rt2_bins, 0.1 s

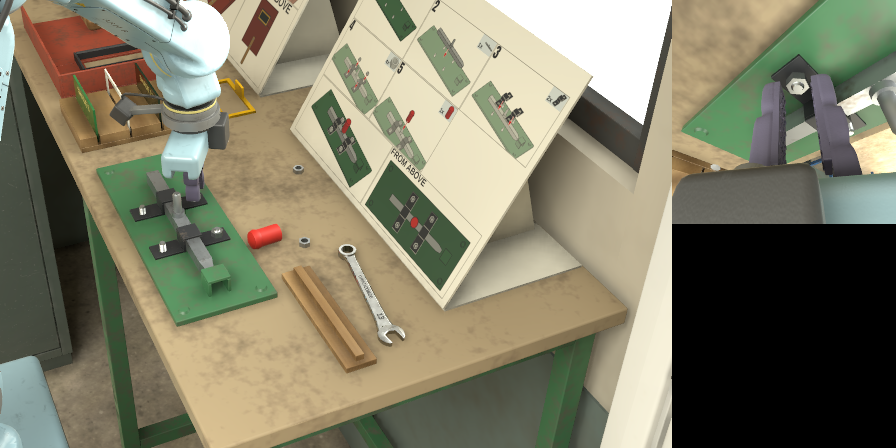R 418 266 954, 1 0 -100, -51 -86 -1, 17. Camera 111 -741 1667, 36 72 -60, 90 -43 2

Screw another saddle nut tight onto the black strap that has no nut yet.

0 127 129 128 127 128 172 194
